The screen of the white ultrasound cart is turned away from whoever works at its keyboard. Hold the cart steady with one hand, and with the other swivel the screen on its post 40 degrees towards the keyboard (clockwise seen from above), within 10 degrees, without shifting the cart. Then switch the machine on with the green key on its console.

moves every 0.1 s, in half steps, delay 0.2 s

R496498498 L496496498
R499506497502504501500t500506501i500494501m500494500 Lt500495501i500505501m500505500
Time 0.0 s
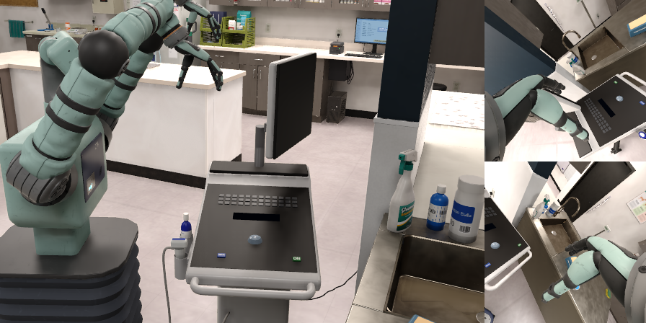C520 R476560554500600500600500500081t513490603i518589604m503590605e437532482 L470539647500600500400500499081t513510603i518411604m503411605e437534590

R501522498504508502500t500511501i500489501m500488500
R503548497507516503500t500512501i500488501m500488500 Li500506501m500505500
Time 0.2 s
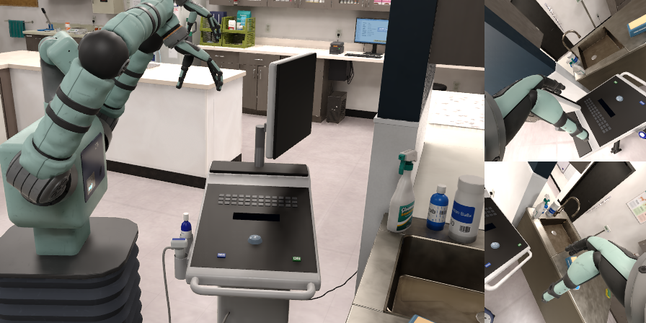C520 R476560554500600500600500499081t513491604i518587605m503588605e437532482 L470539647500600500400500499081t513509604i518413605m503412605e437534590

R508578497512526507500t500511500i500490500m500489500 Lt500495500i500504500m500505500
R510596498516532509500t500511501m500497500 L499498497t500494501i500503500m500501500
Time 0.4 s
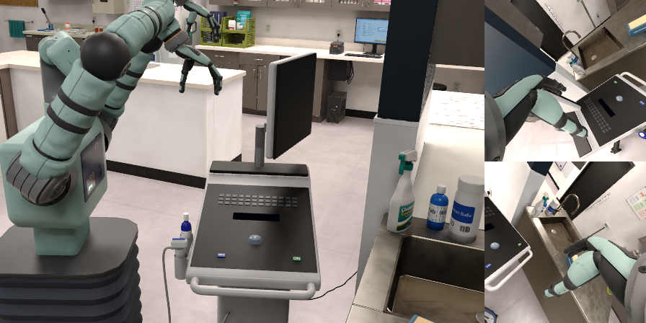C520 R476566554499600503600502494066t513500605i518578606m503579605e439534481 L470539647500600500400500499077t513506604i518417605m503415605e437534590

R512604498516536509500t500501500i500500499m500498500 Lt500480501i500511501m500506500
R510604498516536509500t500504500i500498500m500498500 L500500500503502499500t500495500i500503500m500502500
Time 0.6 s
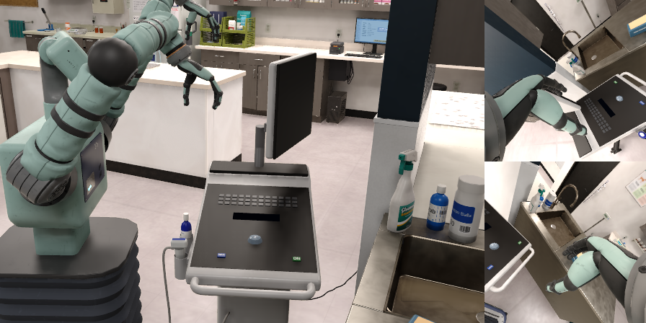C520 R477577554496599509598506482056t513506605i518573606m503575605e444537480 L470539647500600500400500500071t513502605i518419605m504418605e437534590

R510604498518536510500t501517498i500489500m500493499 L506506502507504499500t501485500i500510501m500507500
R510606498518536510500t500500499i500499500m500498500 L518516508512506497500t500509499i500495499m500499500
